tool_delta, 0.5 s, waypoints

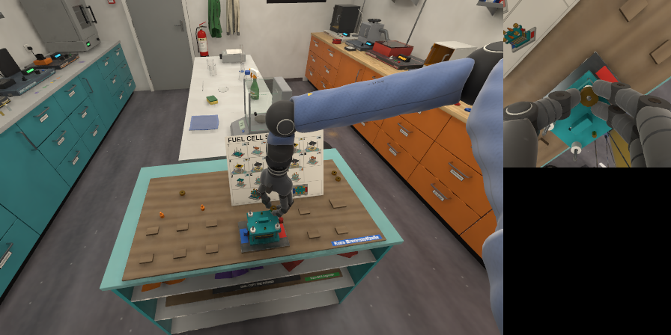R 76 623 474, 0 100 1, 81 1 -59, 13, tips 0 -19 177, 15 16 178, -15 16 177. Base. Head -4 42. Camera 758, 0 67 74, 100 0 0

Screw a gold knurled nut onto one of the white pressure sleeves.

R501501500500500610487t500509496i500495498m500495498 B500500500 E499500
